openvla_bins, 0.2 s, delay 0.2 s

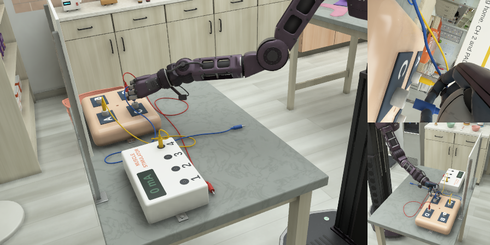R -172 -88 1158, -70 15 70, -62 36 -70, 1, tips 13 28 90, 16 47 92, 6 38 53, -9 37 46, -18 36 42. Base. Camera 582, -9 -87 -49

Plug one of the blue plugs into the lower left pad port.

129 130 130 128 128 128 0 128 128 128 128 128 128 128 128 128 128 128 128 128 128 128 128 128 128
